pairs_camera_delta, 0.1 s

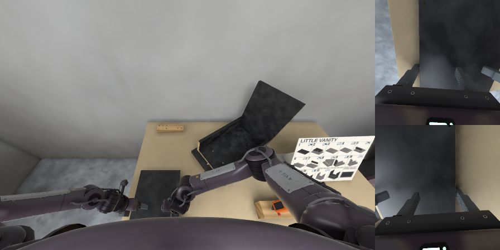R -83 438 659, -25 61 75, 97 16 19, 82. L -260 434 660, 29 61 74, 96 -18 -22, 82. Base. Head 0 50. Camera 1574, 0 -64 -77

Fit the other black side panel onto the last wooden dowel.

R: position x=-2 y=-7 z=-8 rotation rx=-0.1 ry=-1.5 rz=+1.7 grip=-2 | L: position x=+4 y=-4 z=-6 rotation rx=-0.1 ry=+2.3 rz=-1.3 grip=-2 | base forward=+0 left=+0 turn_left=+0.0
